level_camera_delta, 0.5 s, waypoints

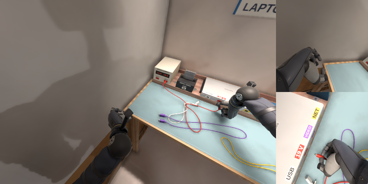R 492 542 424, -29 73 62, 64 63 -44, 1, tips 18 34 106, 19 55 108, 7 45 63, -10 42 57, -22 42 52. L -67 470 341, 39 58 71, 87 3 -50, 16, tips 17 -26 106, 17 -69 108, 6 -44 74, -10 -40 66, -21 -39 60. Base. Camera 1403, 0 69 72, 100 0 0

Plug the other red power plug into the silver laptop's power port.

R505502507500501499499t501504498i501496497m500500500r500500500l500500500 L500500500500500500501t500500500i500499500m500500499r500500500l500500500 B500500500
